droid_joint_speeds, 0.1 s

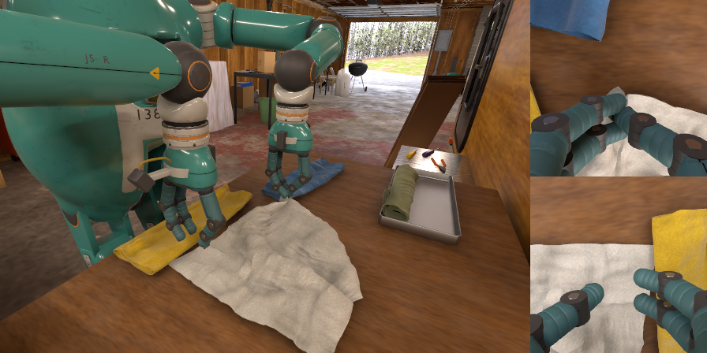R joints 75 56 -74 124 78 -84 -93, 345 -137 872, -1 0 -100, -100 6 1, 24, tips 0 -21 146, 12 20 147, -12 20 146. L joints 85 47 -82 111 -98 78 82, 389 84 869, 0 0 -100, 100 -1 0, 0, tips 0 5 145, 12 -2 146, -12 2 144. Torso joints 481. Base. Camera 624 -394 1138, -47 78 -41, 85 53 3

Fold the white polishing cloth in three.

[-0.10, -0.05, -0.07, 0.00, -0.15, 0.05, 0.14, 0.81, 0.000, 0.000, 0.000, 0.000, 0.000, 0.000, 0.000, 0.000, 0.000, 0.00, 0.00, 0.00, 0.00, 0.00, 0.00, 0.00, 1.00, 0.000, 0.000, 0.000, 0.000, 0.000, 0.000, 0.000, 0.000, 0.000, 0.000, 0.000, 0.000, 0.00]
